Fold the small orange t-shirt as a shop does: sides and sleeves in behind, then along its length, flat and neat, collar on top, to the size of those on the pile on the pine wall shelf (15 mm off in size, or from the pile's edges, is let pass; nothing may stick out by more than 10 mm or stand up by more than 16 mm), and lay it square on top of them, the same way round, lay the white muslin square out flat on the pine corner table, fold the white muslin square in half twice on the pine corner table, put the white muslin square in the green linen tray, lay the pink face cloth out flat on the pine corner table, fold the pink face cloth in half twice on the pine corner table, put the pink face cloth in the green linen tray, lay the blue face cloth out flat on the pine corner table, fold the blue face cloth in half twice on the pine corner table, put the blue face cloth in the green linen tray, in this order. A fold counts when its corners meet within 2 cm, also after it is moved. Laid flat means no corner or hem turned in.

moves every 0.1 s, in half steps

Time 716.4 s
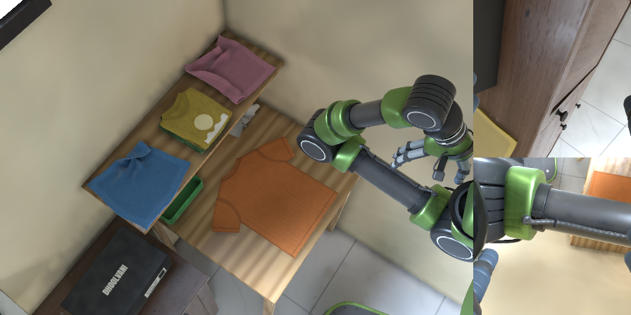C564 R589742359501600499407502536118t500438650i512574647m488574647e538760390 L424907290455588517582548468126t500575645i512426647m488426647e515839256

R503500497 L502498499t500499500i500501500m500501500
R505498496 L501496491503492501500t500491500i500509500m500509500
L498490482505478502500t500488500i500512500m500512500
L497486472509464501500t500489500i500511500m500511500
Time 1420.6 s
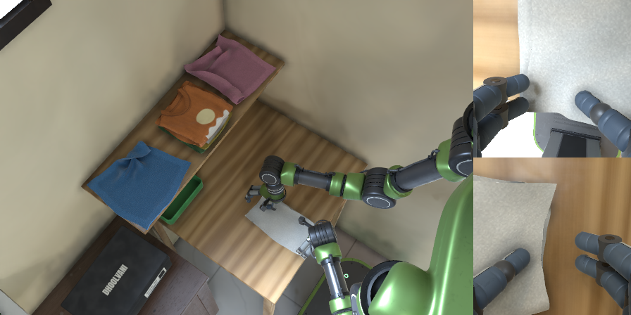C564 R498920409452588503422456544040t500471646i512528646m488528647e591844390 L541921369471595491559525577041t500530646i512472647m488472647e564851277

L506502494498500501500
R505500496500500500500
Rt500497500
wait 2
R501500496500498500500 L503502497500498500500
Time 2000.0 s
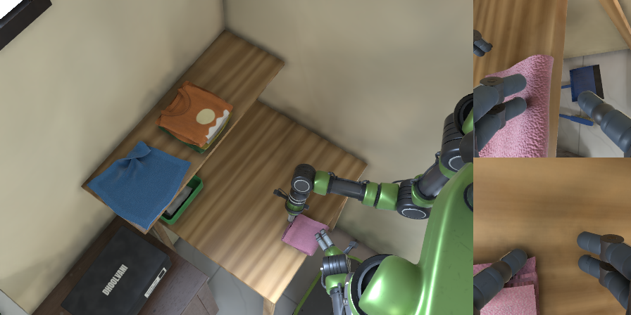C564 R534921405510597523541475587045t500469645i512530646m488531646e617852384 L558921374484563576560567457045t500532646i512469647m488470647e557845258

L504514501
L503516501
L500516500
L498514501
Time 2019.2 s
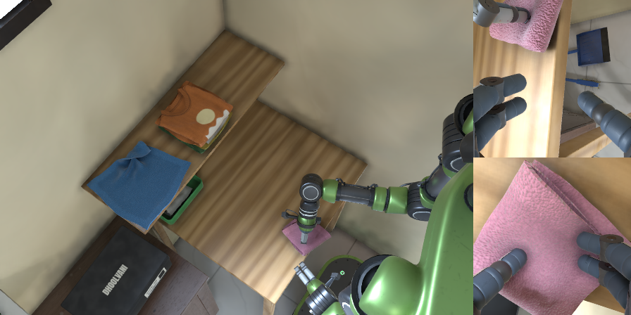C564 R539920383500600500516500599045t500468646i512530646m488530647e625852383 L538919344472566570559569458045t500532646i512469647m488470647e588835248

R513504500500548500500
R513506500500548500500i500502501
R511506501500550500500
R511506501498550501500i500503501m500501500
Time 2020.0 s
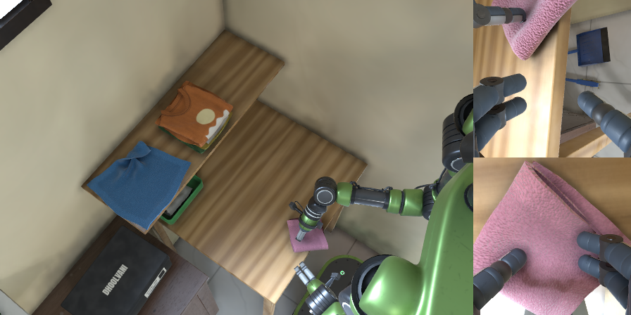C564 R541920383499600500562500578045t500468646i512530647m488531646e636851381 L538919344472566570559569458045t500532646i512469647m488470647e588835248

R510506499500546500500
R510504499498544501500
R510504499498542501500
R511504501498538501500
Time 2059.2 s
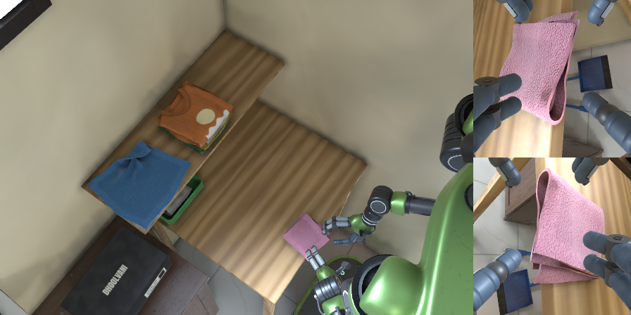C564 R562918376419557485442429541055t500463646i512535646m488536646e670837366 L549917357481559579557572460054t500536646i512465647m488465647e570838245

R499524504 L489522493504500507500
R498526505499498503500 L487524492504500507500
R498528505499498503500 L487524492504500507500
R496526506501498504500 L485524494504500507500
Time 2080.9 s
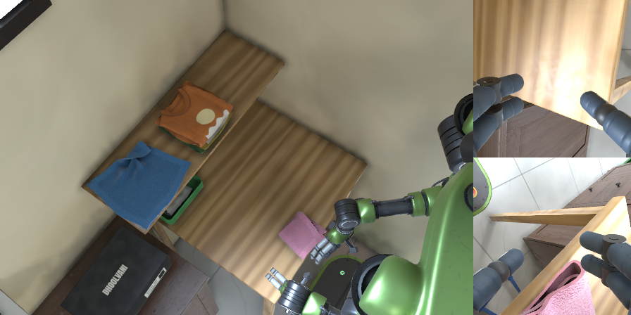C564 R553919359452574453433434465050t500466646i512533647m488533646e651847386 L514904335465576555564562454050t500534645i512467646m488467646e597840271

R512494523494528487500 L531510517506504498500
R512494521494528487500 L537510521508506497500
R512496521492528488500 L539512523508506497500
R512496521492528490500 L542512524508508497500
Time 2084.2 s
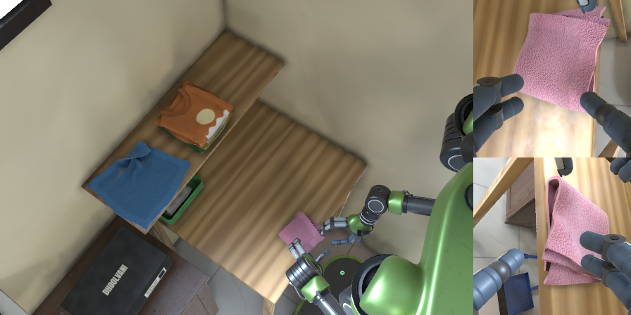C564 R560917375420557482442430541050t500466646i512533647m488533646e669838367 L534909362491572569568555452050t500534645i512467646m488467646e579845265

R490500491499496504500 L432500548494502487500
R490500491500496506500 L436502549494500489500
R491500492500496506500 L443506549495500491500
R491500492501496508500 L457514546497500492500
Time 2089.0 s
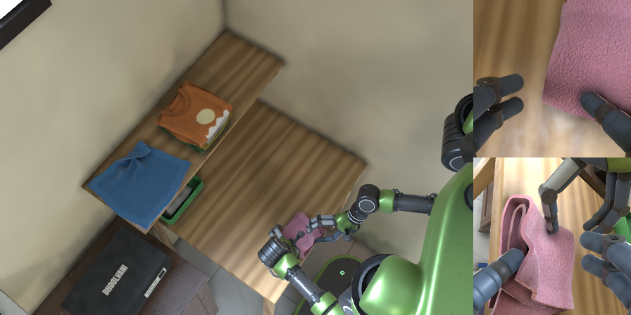C564 R547911376413547482450421536050t500466646i512533647m488533646e665841372 L521917376498575566572547449050t500534646i512467646m488467646e565852285

R495506504
R495506504 Lt500502500
hold
hold
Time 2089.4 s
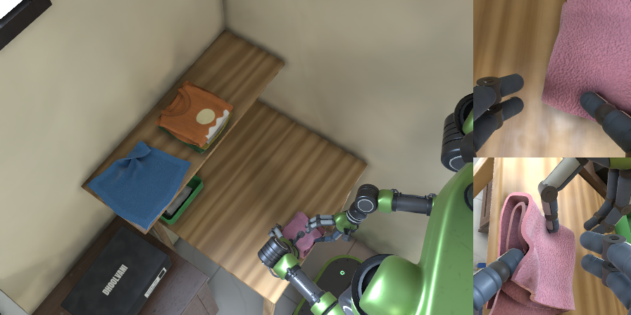C564 R546912377413547482450421536050t500466646i512533647m488533646e663841372 L521917376498575566572547449050t500534646i512467646m488467646e565852285

hold
hold
R501502497t500505500i500495500m500495500
R503504497
R503506497t500505500i500494500
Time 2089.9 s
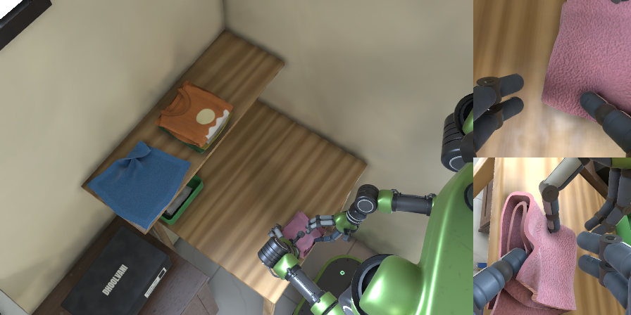C564 R546913377413547482450421536043t500469646i512529647m488530647e663842372 L521917376498575566572547449050t500534645i512467646m488467646e565852285

R505506496t500506500i500494500m500495500
R505506496t500505500i500494500m500495500
R505506496t500506500i500494500m500495500 Lt500503500
R503506497t500506500i500494500m500495500
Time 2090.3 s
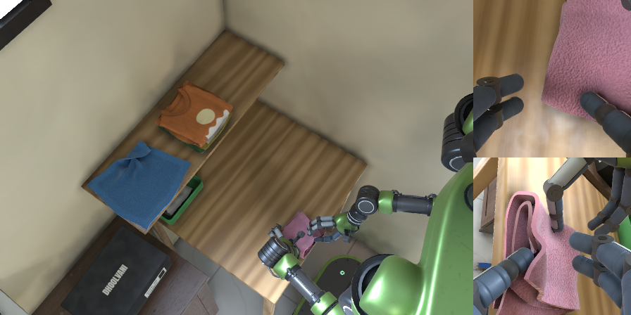C564 R547914376413547482450421536031t500475646i512523647m488525646e664841372 L521917376498575566572547449050t500534645i512467646m488467646e565852285

R503506497t500506500i500494500m500495500
R505506496t500506500i500494500m500495500
R505506496t500506500i500494500m500495500
R505506496t500506500i500494500m500495500
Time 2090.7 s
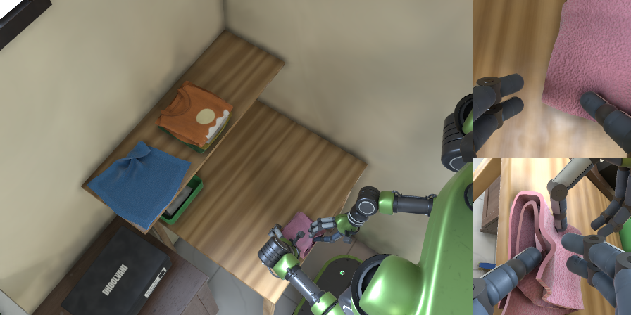C564 R548915376413547482450421536018t500482646i512516647m488519646e664841373 L521917376498575566572547449050t500534645i512467646m488467646e565852285

R505506496t500506500i500494500m500495500
R505506496t500506500i500494500m500495500
R505506496t500506500i500494500m500495500 Lt500502501
R505506496t500506500i500494500m500495500
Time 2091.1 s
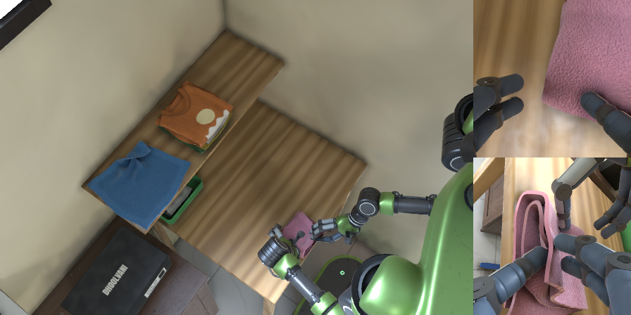C564 R548916375413547482450421536006t500489646i512510647m488514647e665841373 L521917376498575566572547449050t500534645i512467646m488467646e565852285

R505506496t500506500i500494500m500495500
R503506497t500506499i500494499m500495500
R503506497t500507499i500493499m500495500
Rt500507499i500492499m500494500
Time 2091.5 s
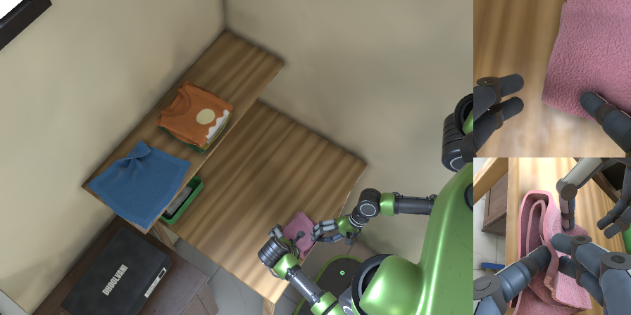C564 R549917375413547482450421536000t500492647i512508648m488510647e665841373 L521917376498575566572547449050t500534646i512467646m488467646e565852285

R502502499t500502499i500496499m500494500
Rm500493499
Rm500492499
Rt500507497i500493497m500496498
Rt500511496i500490496m500494497
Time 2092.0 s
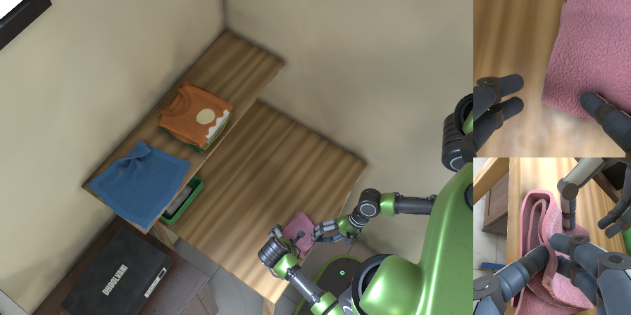C564 R549917375413547482450421536000t500491647i512506648m488507648e665841373 L521917376498575566572547449050t500534646i512467646m488467646e565852285

Rt500515494i500488495m500491495
Rt500516493i500487494m500490495 Lt500503500
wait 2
L499490498
L499478496
L499468492
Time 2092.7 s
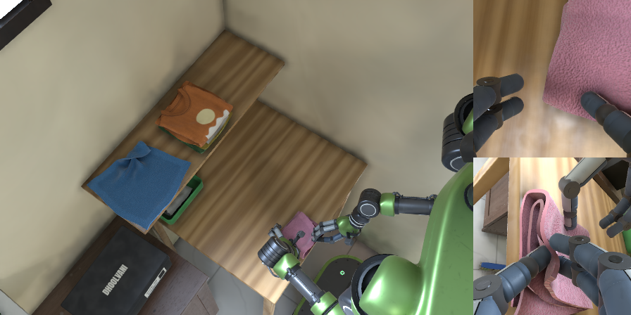C564 R549917375413547482450421536000t500492647i512506648m488507648e665841373 L521916376498575566572547449051t500535645i512467646m488467646e565852284

L501464483499500504500
L504466469500498506500t500499500
L508468455499496511500t500498500
L512470441500496513500
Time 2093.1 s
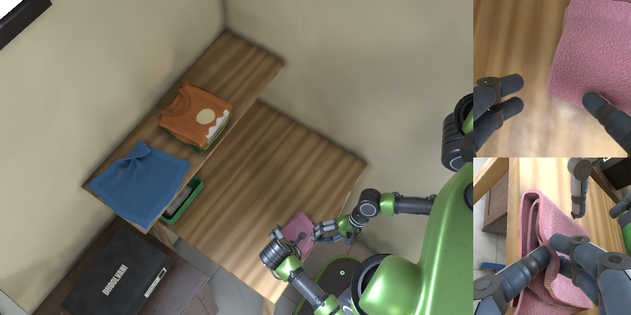C564 R549917375413547482450421536000t500492647i512506648m488507648e665841373 L521911373495575566571549450052t500536646i512467646m488467646e568851281

L515472432499494515500
L518476428499494515500t500499500
L520482430499494515500
L524490435501494515500
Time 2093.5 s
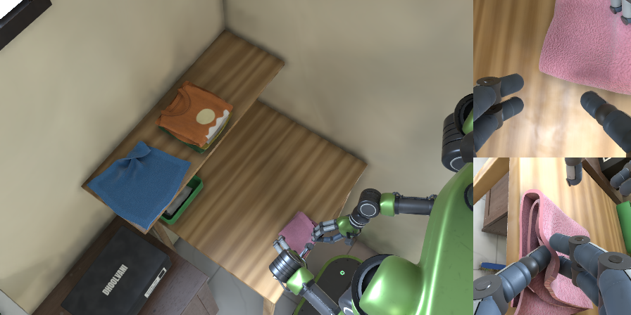C564 R549917375413547482450421536000t500492647i512506648m488507648e665841373 L523907362487575565569554451050t500535646i512467646m488467646e577848272

L529496442501496515500
L533504449503496514500
L537508454505498513500
L540512457505498513500
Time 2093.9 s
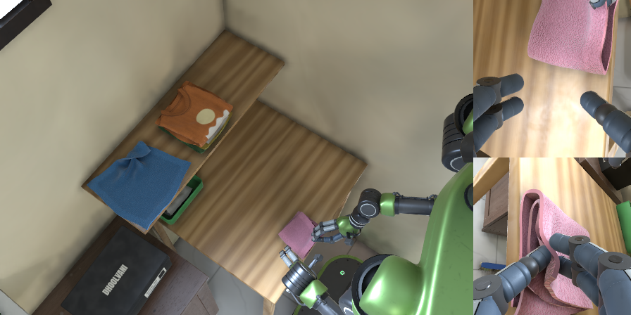C564 R549917375413547482450421536000t500492647i512506648m488507648e665841373 L528907353480573566565560454050t500534646i512467646m488467646e586843263

L537512460505498513500
L528508469503498509500
hold
L506502494
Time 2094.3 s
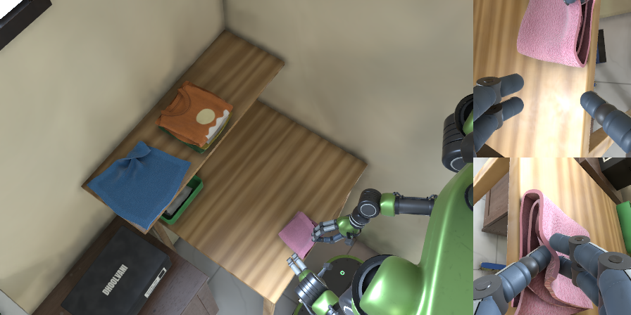C564 R549917375413547482450421536000t500492647i512506648m488507648e665841373 L532908348476570567562564455050t500534646i512467646m488467646e590838256

hold
hold
hold
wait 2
R502498499
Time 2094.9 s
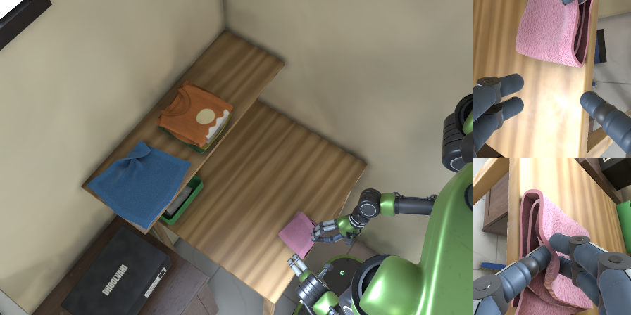C564 R549917375413547482450421536000t500492647i512506648m488507648e665841373 L533909348476570567562564456050t500534646i512467646m488467646e590838255

R506496500
R508496499
R511496501
R510496503502500499500
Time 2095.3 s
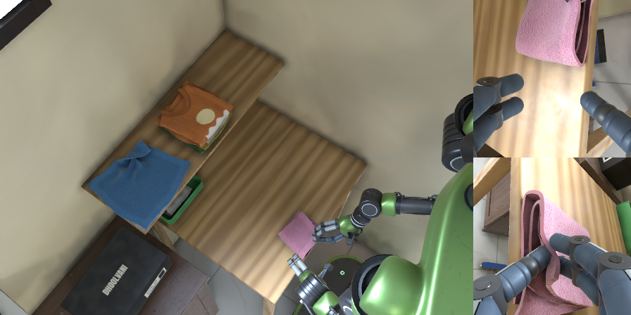C564 R550916375413547482450421536000t500492647i512506648m488507648e666840373 L533909348476570567562564456050t500534646i512467646m488467646e590838255

R511496507
R511498509502502499500
R512500511
R512502511502502499500
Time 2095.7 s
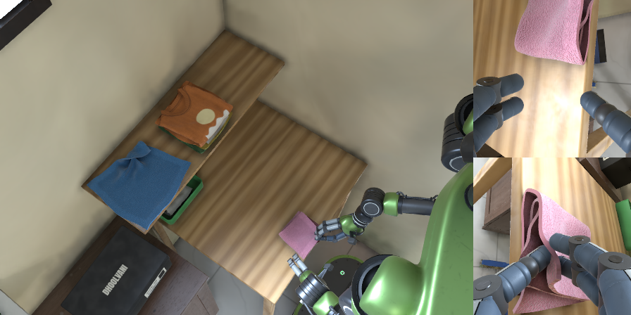C564 R552916376413547483450421535000t500492647i512506648m488507648e667839371 L533909348476570567562564456050t500534646i512467646m488467646e590838255

R513502513501502497500
R510502511501504497500
R510504511
R507506508
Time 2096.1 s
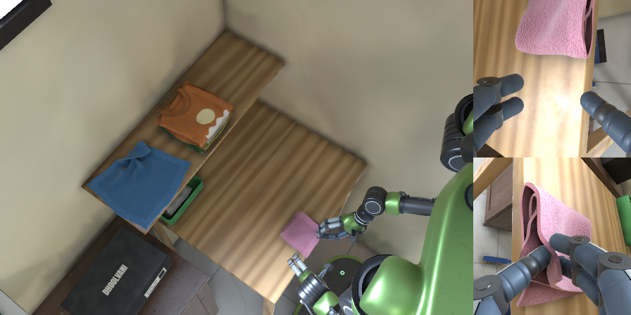C564 R554916378414548485450421536000t500492647i512506648m488507648e667839369 L533909348476570567562564456050t500534646i512467646m488467646e590838255

R506510506
R504512505
R502514506
hold
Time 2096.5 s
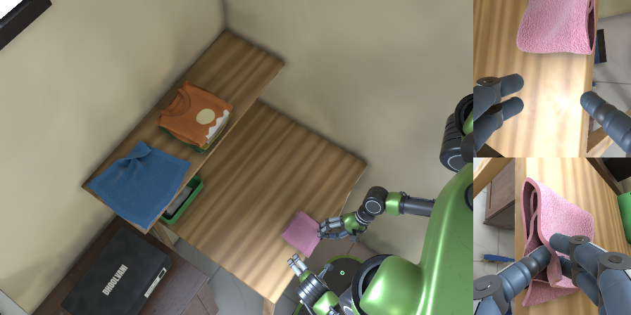C564 R555918378414548485450421536000t500492647i512506648m488507648e667839367 L533909348476570567562564456050t500534646i512467646m488467646e590838255

R501506502
hold
hold
hold
R496478501504504499500 L489498499498498501500
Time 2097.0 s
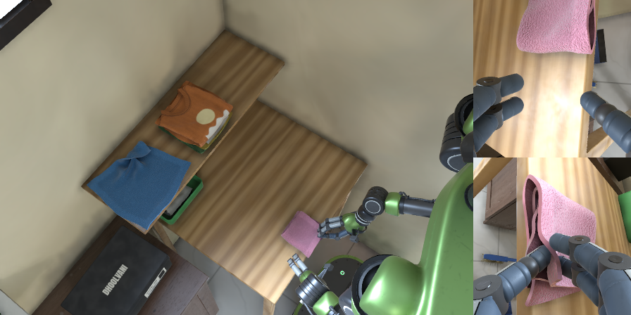C564 R555919379414548485450421536000t500492647i512506648m488507648e666839367 L533909348476570567562564456050t500534646i512467646m488467646e590838255

R491456505505506496500 L480494496
R485438507506508498500 L472492497496496499500
R480430511506510498500 L469492496494496500500
R475426515508510499500 L467492496494496500500
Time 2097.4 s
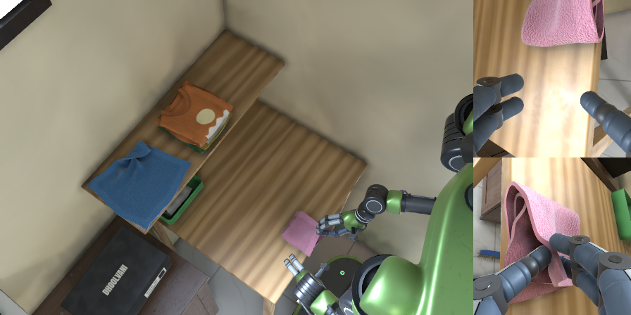C564 R553911380414550490450421536000t500492647i512506648m488507648e669838369 L529908347474571565563564455050t500534646i512467646m488467646e591839259

R472424516509508501500 L465492495494496500500
R466422518510508503500 L465492497494496500500
R462422519510508503500 L468494498
R459420522510508505500 L470494500498498501500
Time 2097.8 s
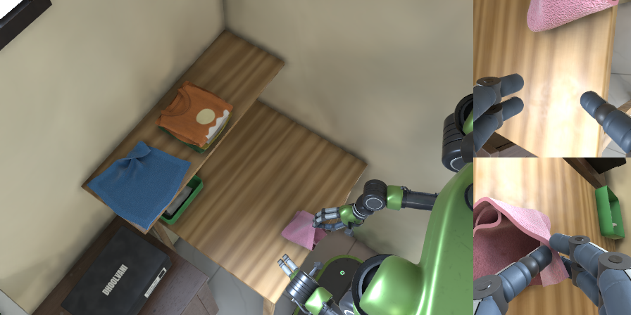C564 R549901382413550495452419534000t500492647i512506648m488507648e670838372 L525907347473573563564562455050t500534646i512467646m488467646e591841263

R459420522510508505500 L472494503
R460420524510508505500 L474496505501500504500
R458420525511508507500 L475496506
R457420529511508509500 L475496506504500505500
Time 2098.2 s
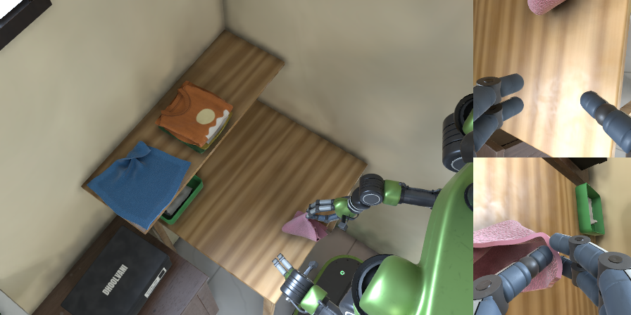C564 R542887387412548503456416531000t500492647i512506648m488507648e667840375 L520906347472573563563563455050t500534646i512467646m488467646e590842266

R456422532512508511500 L475496508
R455422534512508511500 L477496508505502502500
R453424537513508513500 L477496508505502502500
R454424539513508513500 L477496508505502502500
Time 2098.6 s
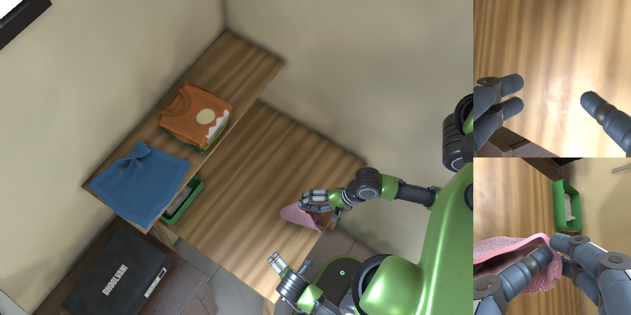C564 R535875392410542509462412527000t500492647i512506648m488507648e662842375 L516905349472571565562565456050t500534646i512467646m488467646e589843269

R454424539513508513500 L477496508506502504500
R453424541513508513500 L477496508506502504500
R453424541513508514500 L479496507506502504500
R454426539513506514500 L481494506506502504500
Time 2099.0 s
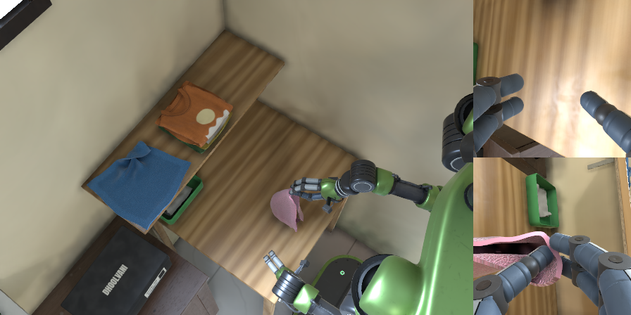C564 R527863398408535516469408523000t500493647i512506648m488507648e655846376 L512905350471568567560568457050t500534646i512467646m488467646e589844272

R456426538513506514500 L481494506508502506500
R460426537513506514500 L481496506508504506500
R464428536513506514500 L481496506508504506500
R465430533513506514500 L480496505506504506500
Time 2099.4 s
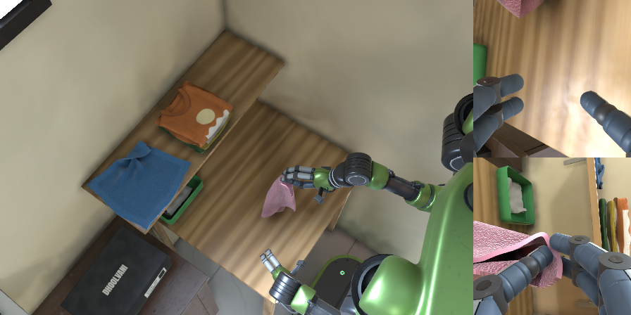C564 R520851404406527521477404517000t500493646i512506648m488507648e648848377 L509904351470564570557571459050t500534646i512467646m488467646e588845274

R467432532511504515500 L482496504506502506500
R467434532511504515500 L483496506508502506500
R467434532511504515500 L483496506508502506500
R469434532511504515500 L483496506508504506500
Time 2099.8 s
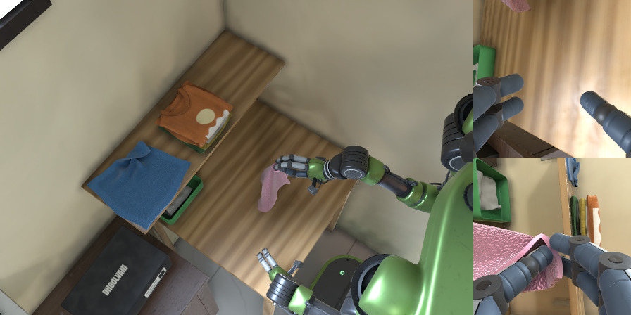C564 R515840410405518524485402511000t500493646i512506648m488507648e641850378 L506903352469561573554574461050t500534646i512467646m488467646e588845276

R470436531511502515500 L482496504
R478452522508502512500 L489496504505502502500
L492498503
hold
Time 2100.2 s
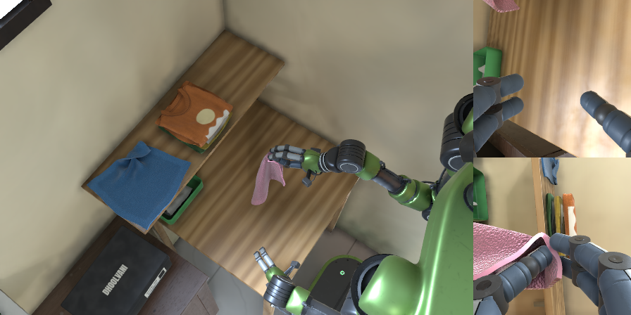C564 R511832414404510526491401507000t500493646i512507648m488507648e635851379 L504903353469558575553576463050t500534646i512467646m488467646e587846277

hold
hold
hold
hold
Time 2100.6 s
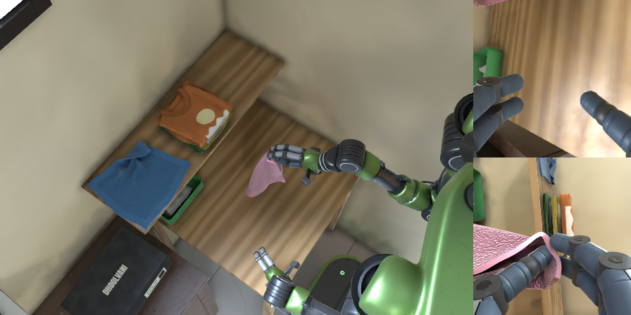C564 R511832414404510526492401506000t500493646i512507648m488507648e635851379 L504903353469558576553577463050t500534646i512467646m488467646e587846277

R502500499
R504500499
hold
hold
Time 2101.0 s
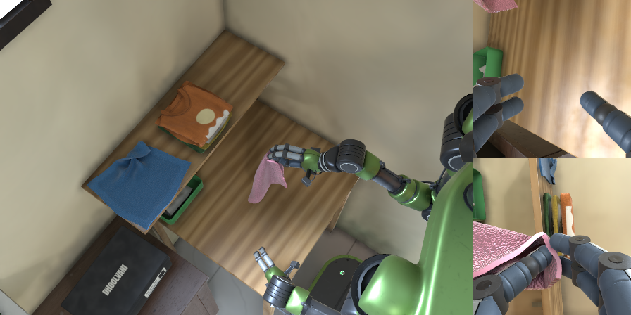C564 R511832414404510526492401506000t500493646i512507648m488507648e635851379 L504903353469558576553577463050t500534646i512467646m488467646e587846277

hold
hold
hold
hold
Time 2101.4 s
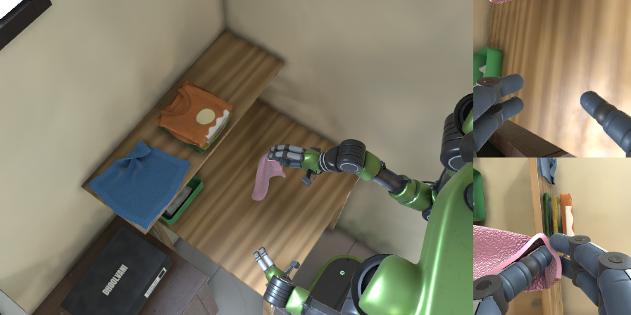C564 R511832414404510526492401506000t500493646i512507648m488507648e635851379 L504903353469558576553577463050t500534646i512467646m488467646e587846277

hold
hold
hold
hold
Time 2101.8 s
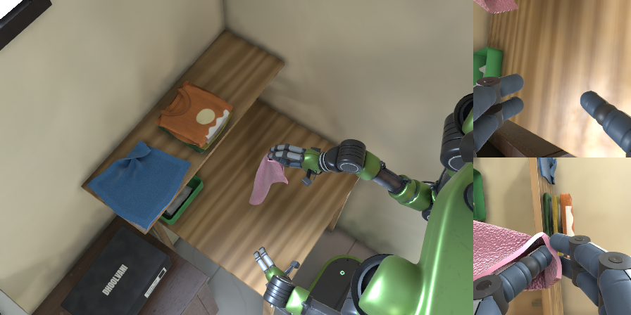C564 R511832414404510526492401506000t500493646i512507648m488507648e635851379 L504903353469558576553577463050t500534646i512467646m488467646e587846277

hold
hold
hold
hold
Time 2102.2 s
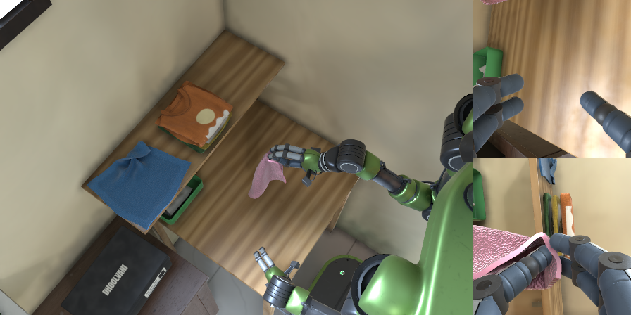C564 R511832414404510526492401506000t500493646i512507648m488507648e635851379 L504903353469558576553577463050t500534646i512467646m488467646e587846277

hold
hold
hold
hold
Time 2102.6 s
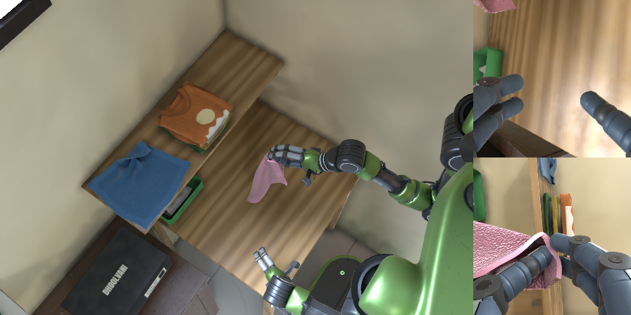C564 R511832414404510526492401506000t500493646i512507648m488507648e635851379 L504903353469558576553577463050t500534646i512467646m488467646e587846277

hold
hold
hold
hold
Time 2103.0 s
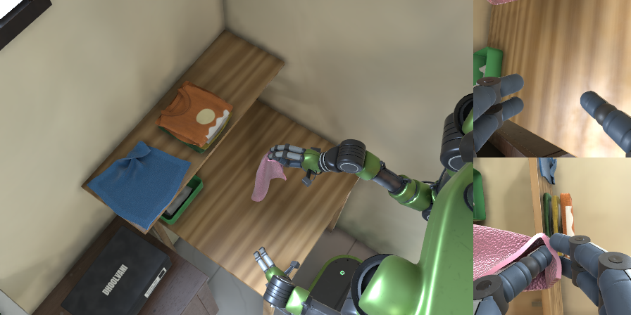C564 R511832414404510526492401506000t500493646i512507648m488507648e635851379 L504903353469558576553577463050t500534646i512467646m488467646e587846277

hold
hold
hold
hold
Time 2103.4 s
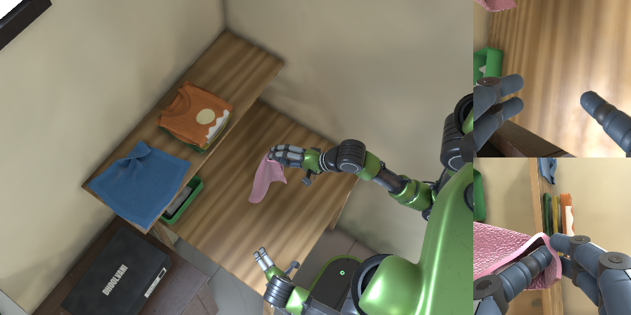C564 R511832414404510526492401506000t500493646i512507648m488507648e635851379 L504903353469558576553577463050t500534646i512467646m488467646e587846277

hold
hold
hold
hold
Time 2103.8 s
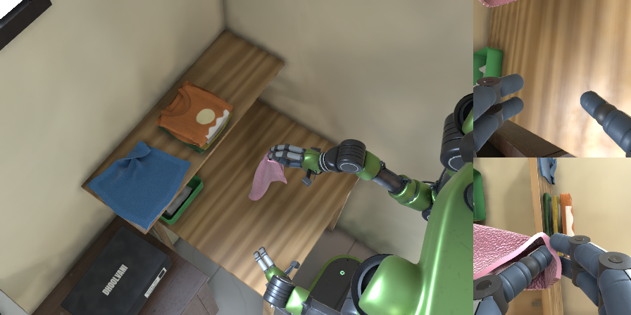C564 R511832414404510526492401506000t500493646i512507648m488507648e635851379 L504903353469558576553577463050t500534646i512467646m488467646e587846277

hold
hold
hold
hold
